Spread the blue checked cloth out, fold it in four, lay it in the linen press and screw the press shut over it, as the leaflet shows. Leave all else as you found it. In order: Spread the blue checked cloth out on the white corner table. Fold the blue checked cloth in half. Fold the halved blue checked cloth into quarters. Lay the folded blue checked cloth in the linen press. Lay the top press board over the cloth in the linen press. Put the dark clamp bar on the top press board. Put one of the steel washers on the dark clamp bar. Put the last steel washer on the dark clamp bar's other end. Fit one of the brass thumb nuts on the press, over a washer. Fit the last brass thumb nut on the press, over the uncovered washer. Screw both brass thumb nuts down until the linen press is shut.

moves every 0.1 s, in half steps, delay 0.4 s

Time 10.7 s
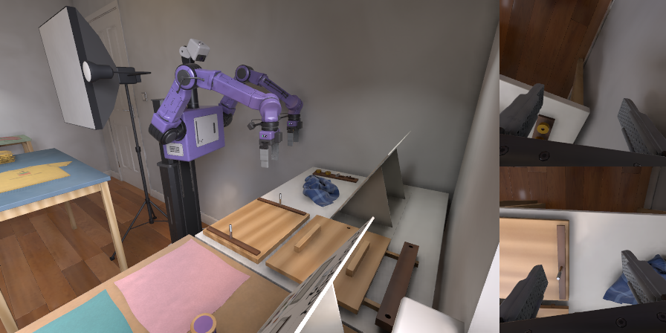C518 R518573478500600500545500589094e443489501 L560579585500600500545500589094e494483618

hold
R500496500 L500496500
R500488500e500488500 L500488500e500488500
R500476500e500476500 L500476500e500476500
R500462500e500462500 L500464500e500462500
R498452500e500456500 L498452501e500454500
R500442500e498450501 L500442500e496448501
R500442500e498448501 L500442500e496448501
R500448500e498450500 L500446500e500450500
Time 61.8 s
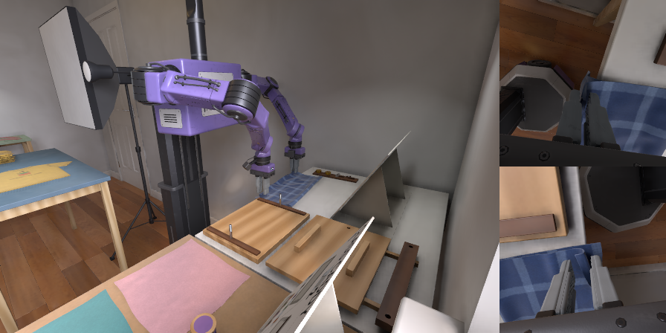C518 R511609487500600500419500559032e495508418 L555609549500600500581500441031e527502608

R508442492e498464481 L506446493
R529422474e492450463 L523430481500498500500
R537418447e484446447 L529434462500484500500
R527426420e468444425 L518456447500462500500
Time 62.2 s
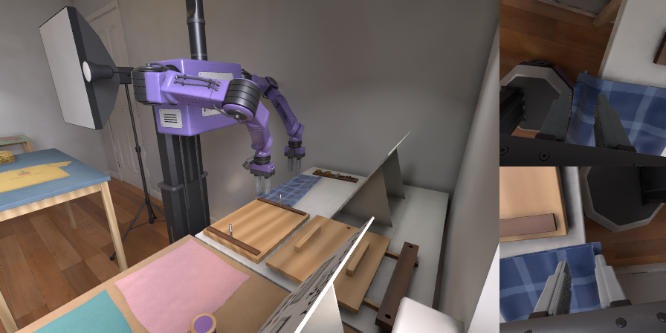C518 R511606487500600500419500559032e495506418 L555606549500600500581500442031e525501609

R499442399e453450409 L502482439500442500500
R470460388e440458404 L487500440500428500500
R450472386e429464406 L477510439500422500500
R443478384e417468405 L472512442500420500500
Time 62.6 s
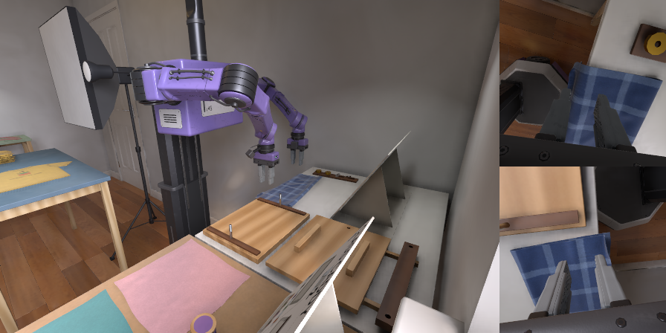C518 R516592479500600500419500559032e492497409 L559595543500600500587500450031e525501609

R444478388e410470411 L472512442500418502500
R446482397500498502500e405478421 L474514443500418502500e554502453
R456486416e415486439 L474516443500418500500
R468490441 L474514443500420500500
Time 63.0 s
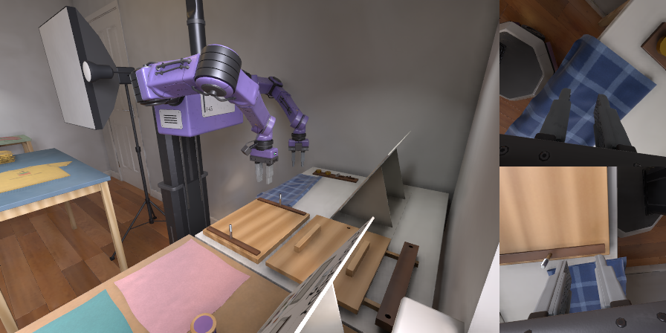C518 R509585458501600500419500559032e479489391 L556596532501600500600499496031e535501603

R483494465 L476512445498422500500
L477512448498424500500
R499500496 L481512457500436500500
L487508468500454500500
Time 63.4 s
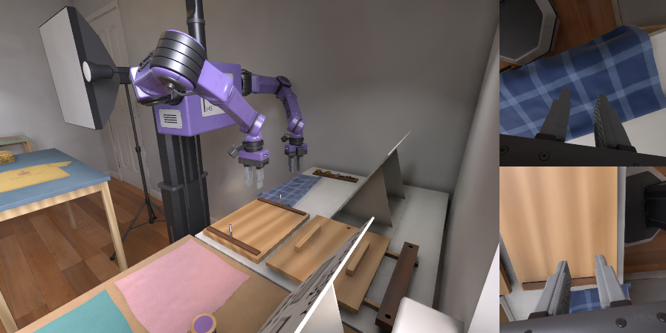C518 R501582442500600501418500558032e463486379 L551599521500600500588500547031e545502593

L492504482500474500500
hold
hold
hold
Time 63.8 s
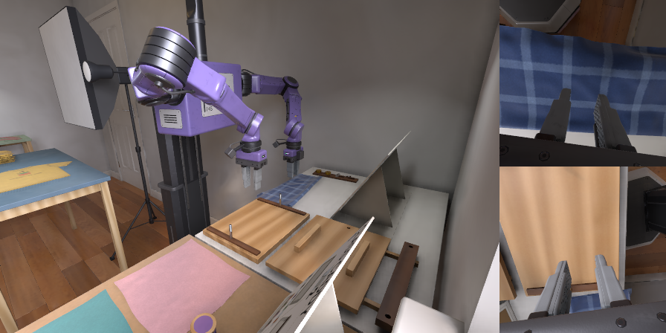C518 R500582440500600500418500558032e461485378 L547601513500600500562499578031e552503584

hold
hold
L500520498500500500525
L500538500e505518487
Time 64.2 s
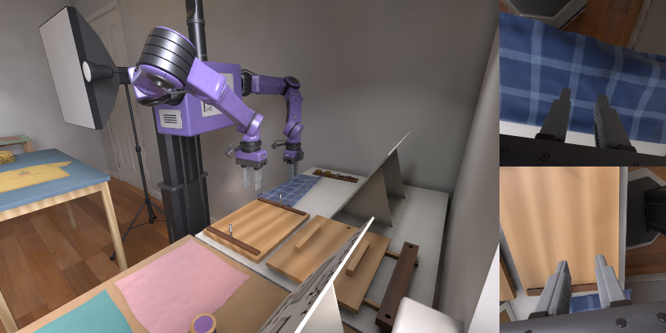C518 R500582440500600500418500558032e462485378 L547601512500600500558500581031e553503583

L502546500500502500500e506522485
L502540500
L502532500
L500524500
R498500500 L500518500
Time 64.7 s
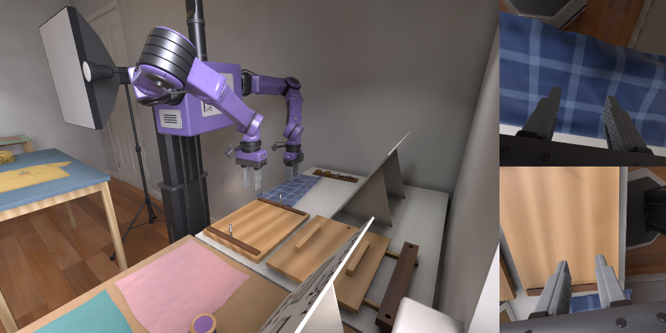C518 R500582440500600500418500558032e462485378 L547605512500600500558500581056e553505581

L500516500
L500512500
hold
hold
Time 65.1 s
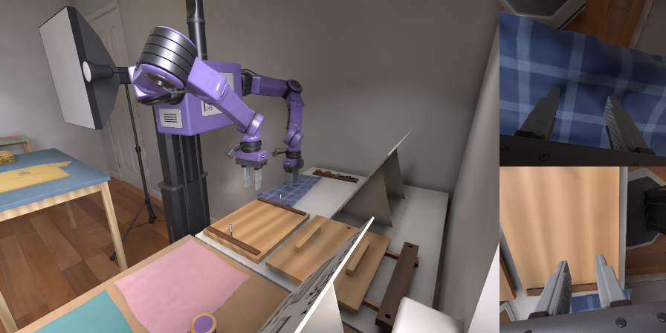C518 R500582440500600500418500558032e462485378 L547611512500600500559500581056e554507579

hold
hold
L500504500500500502490
L500504500500500502490
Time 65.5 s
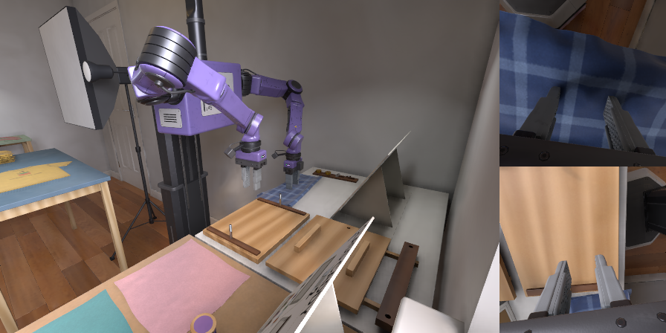C518 R500582440500600500418500558032e462485378 L547613511500600500559500581056e554508578

L500504502500500500490
L500504502500500500490
L500504502500500500490
L500504502500500500490
L500504500500500500490
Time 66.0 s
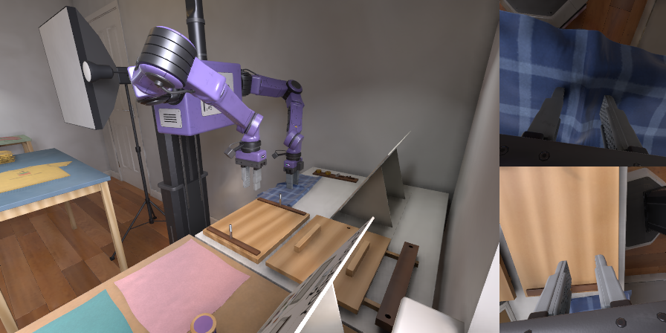C518 R500582440500600500418500558032e462485378 L547613511500600500559500581047e554508578

L500504500500500500490
L500504502500500500490
L500504502500500500491
L500504502500500502491
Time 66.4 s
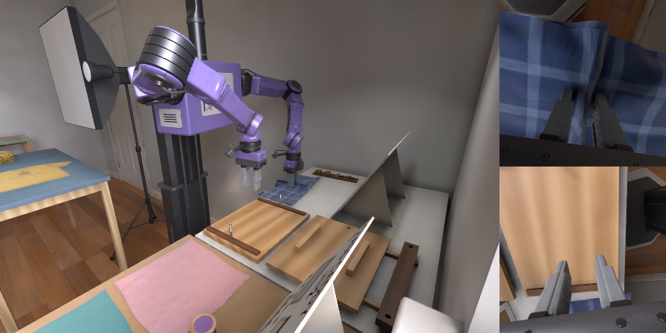C518 R500582440500600500418500558032e462485378 L547613511500600500559500581027e554508579

L500504502500500502495
hold
hold
hold
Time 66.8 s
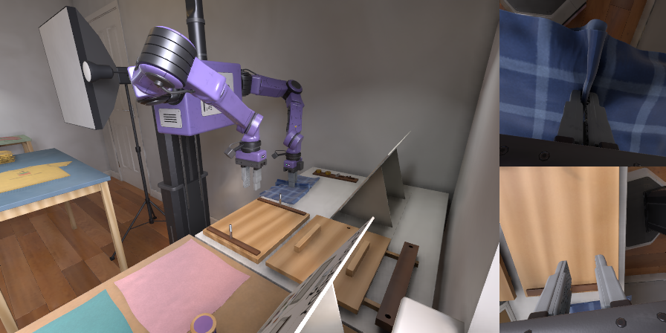C518 R500582440500600500418500558032e462485378 L547613511500600500559500581008e554508579

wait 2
L498490500
L498474500
L500452500
L500440500
L500440502
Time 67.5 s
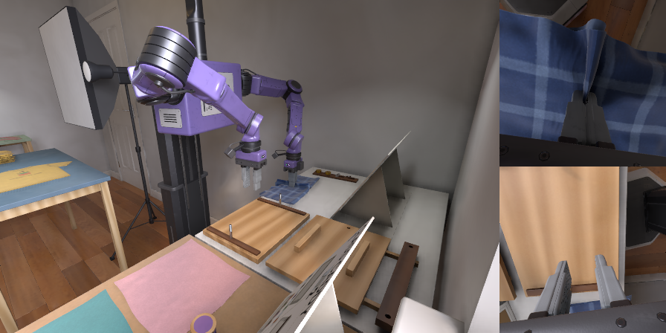C518 R500582440500600500418500558032e462485378 L547612512500600499559501581004e554507579

L498448501
L500466500
hold
hold
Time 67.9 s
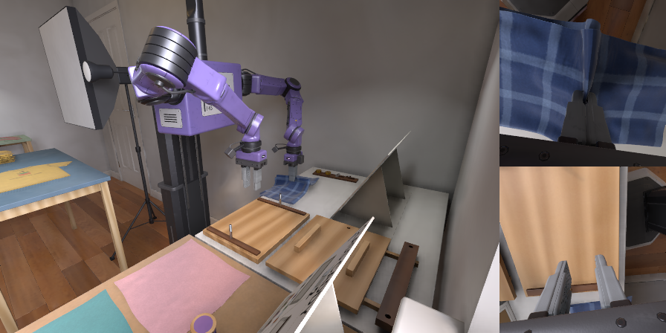C518 R500582440500600500418500558032e462485378 L547602512500600499559501581004e552503583

L500500500
hold
L500498500
L510486502
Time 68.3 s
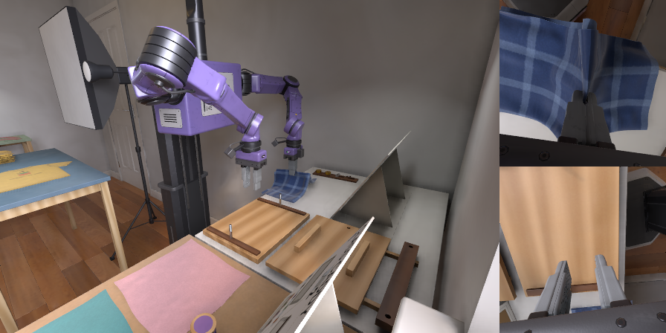C518 R500582440500600500418500558032e462485378 L547598512500600499559501581004e552502585

L523468505e488494518
L543444510e479490530
L558422514
L570408516
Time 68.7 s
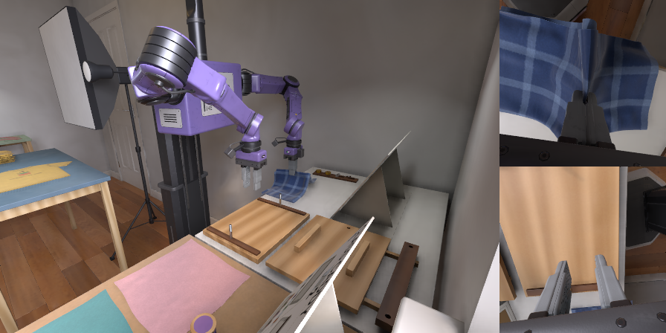C518 R500582440500600500418500558032e462485378 L547597512500600499559501581004e551501585

L572406517
L552428498
L523458470
L487496442
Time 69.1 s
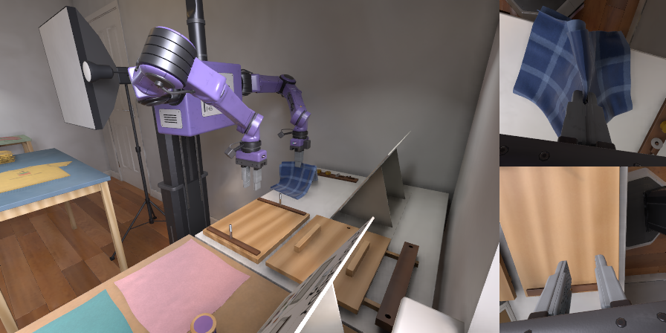C518 R500582440500600500418500558032e462485378 L557584514500600499559501581004e547498592

L460526425
L444548415e555508412
L436560413500500500500e554516402
L435568415e545526395
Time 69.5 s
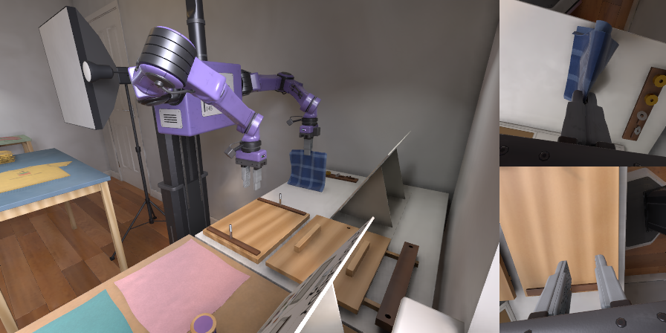C518 R500582440500600500418500558032e462485378 L563575510500600499559501581004e549495589

L439574418e536534396
L444578423e526540395
L449580429e517544401
L456576441e507548417
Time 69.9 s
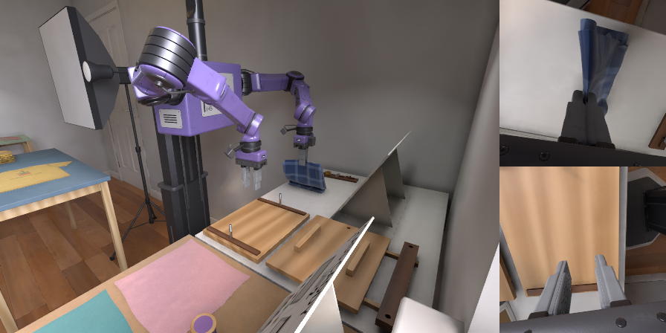C518 R500582440500600500418500558032e462486378 L552585494500600501559500581004e559497571

L464568451
L470554462
L476542470
L481528475
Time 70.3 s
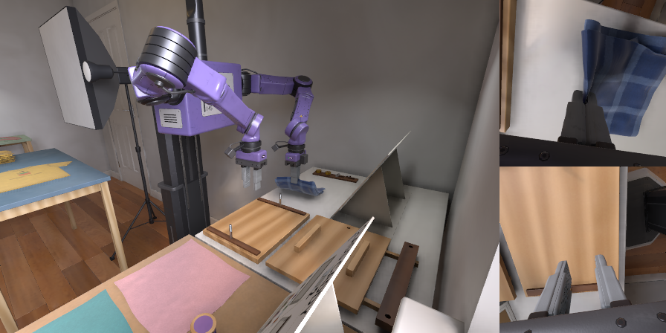C518 R500582440500600500418500558032e462485378 L543600481500600501559500581004e563505552

L484520480
L489510485
hold
hold
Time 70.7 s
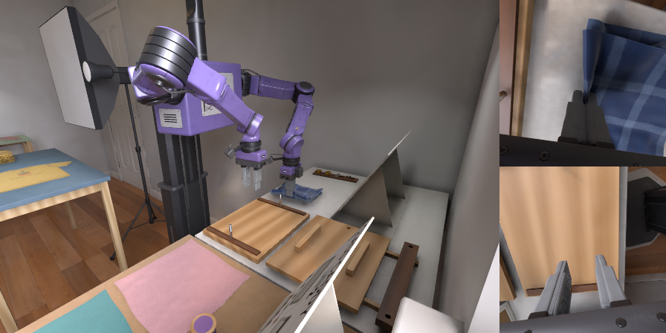C518 R500582440500600500418500558032e462485378 L538608475500600500559500581004e562511543

hold
R500500500500500500512 L500500502500500500534
hold
hold
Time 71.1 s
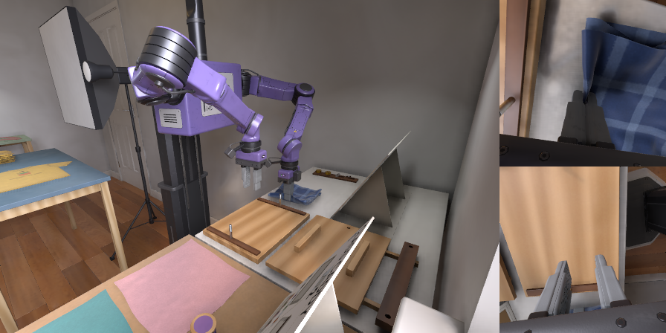C518 R500582440500600500418500558032e462485378 L536610473500600500559500581004e562512540

hold
L500494500
L500474498e503490507
L503452503e506476518
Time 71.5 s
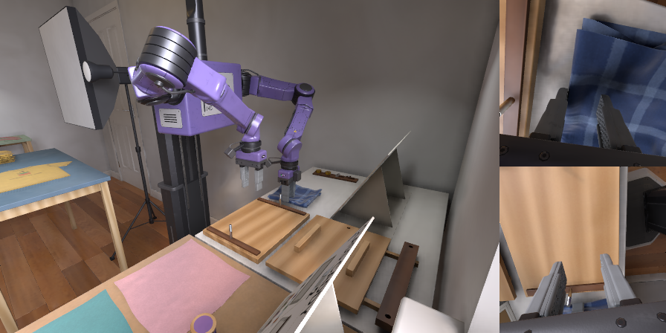C518 R500582440500600500418500558044e462485378 L536610473500600500559500581038e562512540

L515432516500502500500e508462537
L527430527498514500500e507456551
L540452530498538500500e502472554
R507500504 L547480527496562499500e498486551
R525504506500502498500 L550498522496574499500e496500544
